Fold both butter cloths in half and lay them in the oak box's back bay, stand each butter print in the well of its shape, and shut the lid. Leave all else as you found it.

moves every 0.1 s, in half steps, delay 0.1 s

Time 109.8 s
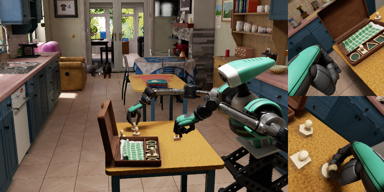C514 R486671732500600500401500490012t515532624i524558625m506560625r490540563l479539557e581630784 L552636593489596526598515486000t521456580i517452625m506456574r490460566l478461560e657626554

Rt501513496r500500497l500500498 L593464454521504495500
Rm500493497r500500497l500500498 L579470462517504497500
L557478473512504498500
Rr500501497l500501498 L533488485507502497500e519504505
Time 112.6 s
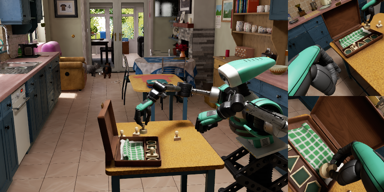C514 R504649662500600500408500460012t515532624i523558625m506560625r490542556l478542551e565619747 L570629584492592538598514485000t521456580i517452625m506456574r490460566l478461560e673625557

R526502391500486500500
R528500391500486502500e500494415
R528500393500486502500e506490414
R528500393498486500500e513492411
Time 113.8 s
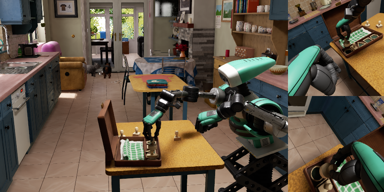C514 R515650616499600500419500442012t514532624i523558625m506560625r490543556l478542551e571615708 L570629584492592538598514485000t521456580i517452625m506456574r490460566l478461560e673625557

R500500500
R500510500
R498524500
R498540500
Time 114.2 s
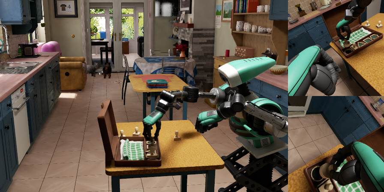C514 R515653616500600500419500442012t514532624i523558625m506560625r490543556l478542551e571617708 L570629584492592538598514485000t521456580i517452625m506456574r490460566l478461560e673625557

R498552500
R498558500500500498500
R498554502
R500540502
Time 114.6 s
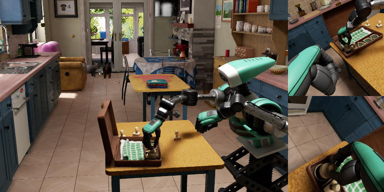C514 R515664616500600500419500442012t514532624i523558625m506560625r490543556l478542551e569622708 L570629584492592538598514485000t521456580i517452625m506456574r490460566l478461560e673625557

R502526500e497506504
R500518500
R500514500
hold
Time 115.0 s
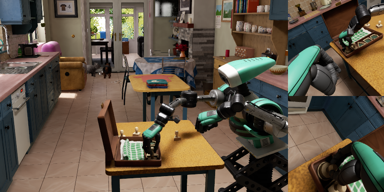C514 R515669616500600500419500442012t514532624i523558625m506560625r490543556l478542551e569624709 L570629584492592538598514485000t521456580i517452625m506456574r490460566l478461560e673626557

R500502502
hold
hold
Rt501510498i499495499m500495498
Rt500503499i500498499m500498499
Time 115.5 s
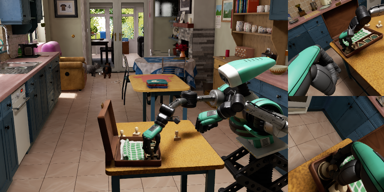C514 R515669616500600500419500442012t514532624i523558625m506560625r490543556l478542551e569624709 L570629584492592538598514485000t521456580i517452625m506456574r490460566l478461560e673625557

Rt500499500i500501500m500501500
Ri500502500m500502500
Rt500499500i500502500m500502500
Rt500498500i500502500m500503500
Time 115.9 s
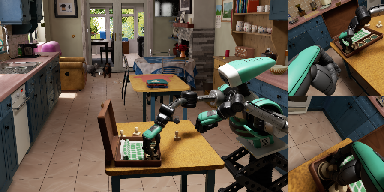C514 R515669616500600500419500442016t514529624i524560625m506561625r490543556l478542551e569624709 L570629584492592538598514485000t521456580i517452625m506456574r490460566l478461560e673626557

Rt500494500i500508500m500506500r500499501l500499501
Rt500489500i500513500m500512500r500499502l500500503
Rt501488500i500515500m500513500r500498506l500499504
Rt501493500r500499504l501498506
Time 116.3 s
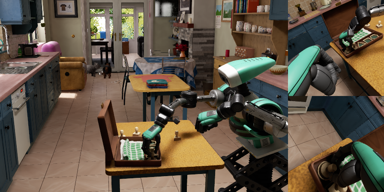C514 R515670616500600500419500442034t514521624i524570625m506571625r490542557l478542553e569624709 L570629584492592538598514485000t521456580i517452625m506456574r490460566l478461560e673626557

hold
Rr500498503l500500502
Rr500498503l500500502
Rr500499503
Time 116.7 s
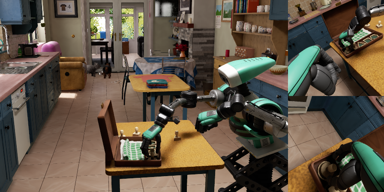C514 R515669616500600500419500442045t515517624i524577625m506577625r490540562l478540558e569624709 L570629584492592538598514485000t521456580i517452625m506456574r490460566l478461560e673626557

R500496500
R500482500r500501501
R502462500r500501501
R501436506r500501501
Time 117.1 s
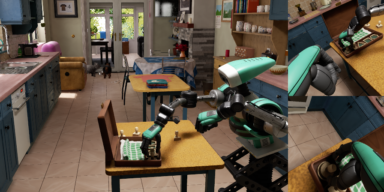C514 R515667616500600500419500442046t515517624i524577625m506577625r490540565l478540559e569623709 L570629584492592538598514485000t521456580i517452625m506456574r490460566l478461560e673626557

R497422518500502502500
R487436553500506502500r500500501
R480466586500510500500e479478580
R472488609500512498500e478488598
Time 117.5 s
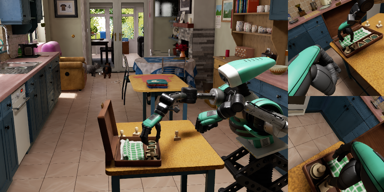C514 R513654623499600500417499444046t515517624i524577625m506577625r490540566l478540559e567617718 L570629584492592538598514485000t521456580i517452625m506456574r490460566l478461560e673625557

R471498613500512498500e484496599
R471500613502512500500
R472500611502512500500
R473500613500512498500
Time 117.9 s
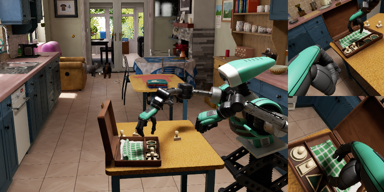C514 R507653647499600500412499452046t515517624i524577625m506577625r490540566l478540559e565617738 L570629584492592538598514485000t521456580i517452625m506456574r490460566l478461560e673625557

R473500613500512498500e508504586
R471500613500512500500e513500581
R472500611500512500500e516504576
R474500611500512500500e519504570
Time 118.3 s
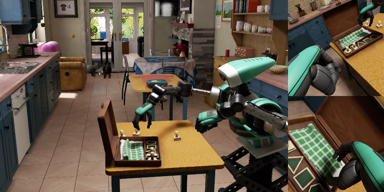C514 R501653671499600500408499460046t515517624i524577625m506577625r490540566l478540559e567618756 L570629584492592538598514485000t521456580i517452625m506456574r490460566l478461560e673625557

R474500611502512498500
R471498613502512498500
R471502613500512500500
R472508609500512500500
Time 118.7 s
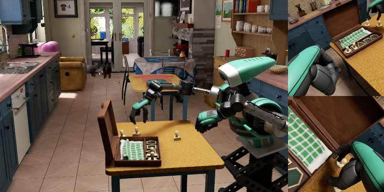C514 R495654694500600500405500468046t515517624i524577625m506577625r490540566l478540559e572620770 L570629584492592538598514485000t521456580i517452625m506456574r490460566l478461560e673625557

R476514599500510500500e525508547
R483524568500506500500e517506531
R490528537500504500500
R498518512
